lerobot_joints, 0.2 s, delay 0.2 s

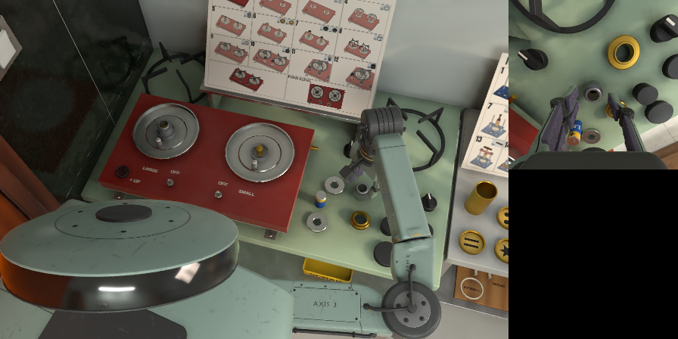R joints 80 95 -82 110 -82 96 -119, 647 -190 820, 0 0 -100, -50 -86 0, 50. Torso joints 571. Base. Camera 32 -237 1918, 43 24 -87, 41 -91 -5
{"j1.pos": 79.8, "j2.pos": 95.2, "j3.pos": -82.2, "j4.pos": 110.4, "j5.pos": -82.2, "j6.pos": 95.5, "j7.pos": -118.6, "grip.pos": 42, "t1.pos": 570.7, "forward.pos": 0.0, "left.pos": 0.0, "turn_left.pos": 0.0}

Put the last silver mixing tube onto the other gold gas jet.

{"j1.pos": 80.1, "j2.pos": 93.4, "j3.pos": -84.7, "j4.pos": 111.4, "j5.pos": -84.8, "j6.pos": 93.6, "j7.pos": -118.3, "grip.pos": 42, "t1.pos": 570.8, "forward.pos": 0.0, "left.pos": -0.2, "turn_left.pos": 0.0}
